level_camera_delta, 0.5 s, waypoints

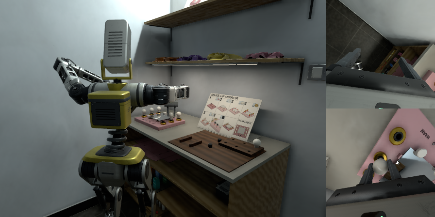R 63 402 1507, 0 100 0, -100 0 5, 40. L -467 324 1376, -30 94 16, 48 0 88, 110. Base. Camera 493, 0 22 97, 100 1 0

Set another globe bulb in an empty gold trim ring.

R501502501500627500496 L500500500500500500500 B500500500
